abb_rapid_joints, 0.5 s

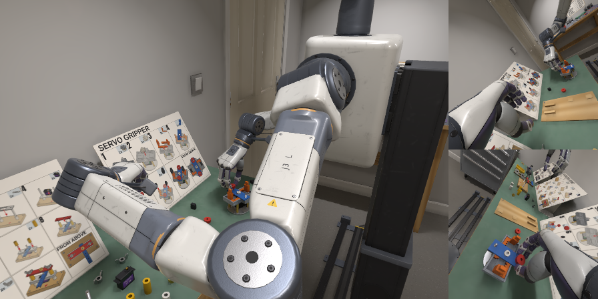R joints 38 39 -71 120 48 -56 0, 372 -14 82, 1 2 -100, 29 96 2, 18, tips 15 29 124, 24 63 125, 5 62 125, -10 42 56, -22 42 51. L joints -25 64 25 107 122 -65 -70, 408 360 222, 18 -36 -92, -40 82 -40, 40, tips 15 -19 124, 21 -74 125, 4 -74 125, -12 -75 122, -28 -77 109. Torso joints 827. Base. Camera -71 757 596, 48 -78 -39, -86 -52 -1
T_ROB_R: MoveAbsJ [38.2,38.7,-71.4,120.2,47.7,-56.4,0.2], vmax, fine, tool0;
T_ROB_R: g_MoveTo 18.0;
T_ROB_R: Set_thumb [14.7,29.3,124.3];
T_ROB_R: Set_index [24.3,62.7,125.3];
T_ROB_R: Set_middle [5.1,62.0,125.1];
T_ROB_R: Set_ring [-10.1,42.5,56.1];
T_ROB_R: Set_little [-21.7,41.6,51.3];
T_ROB_L: MoveAbsJ [-25.3,63.9,24.9,107.4,121.7,-65.5,-69.6], vmax, fine, tool0;
T_ROB_L: g_MoveTo 39.9;
T_ROB_L: Set_thumb [14.8,-19.4,124.3];
T_ROB_L: Set_index [21.0,-74.3,125.2];
T_ROB_L: Set_middle [4.1,-74.3,125.0];
T_ROB_L: Set_ring [-12.4,-74.7,121.7];
T_ROB_L: Set_little [-27.7,-77.2,109.2];
Set_torso [827.5];
Set_base [0.0,0.0,0.0];

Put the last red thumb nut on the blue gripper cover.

T_ROB_R: MoveAbsJ [38.1,38.7,-71.5,120.1,47.7,-56.3,0.2], vmax, fine, tool0;
T_ROB_R: g_MoveTo 26.8;
T_ROB_R: Set_thumb [14.7,25.4,124.3];
T_ROB_R: Set_index [24.2,67.9,125.3];
T_ROB_R: Set_middle [6.4,67.0,125.1];
T_ROB_R: Set_ring [-10.1,41.5,60.1];
T_ROB_R: Set_little [-20.7,39.6,57.3];
T_ROB_L: g_MoveTo 39.8;
T_ROB_L: Set_thumb [14.6,-18.9,124.3];
T_ROB_L: Set_index [21.0,-73.5,125.4];
T_ROB_L: Set_middle [4.1,-74.5,124.9];
T_ROB_L: Set_ring [-12.5,-74.6,121.8];
T_ROB_L: Set_little [-27.5,-78.0,109.2];
Set_base [0.0,-0.1,0.0];
